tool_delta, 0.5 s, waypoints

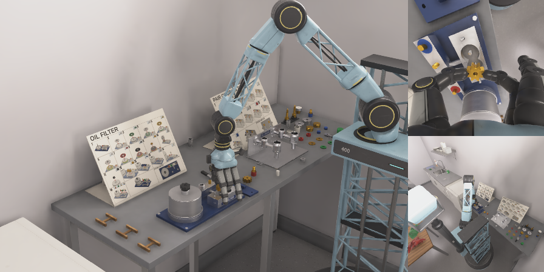R 78 1130 2007, 0 100 0, 43 0 -90, 30, tips 0 -29 158, 30 98 176, 0 24 160, -30 95 176. Base. Camera 1209, 0 41 91, 100 -1 0

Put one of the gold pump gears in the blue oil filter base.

R499500508500500500485t500513494i500500500m500481491r500501500 B500500500
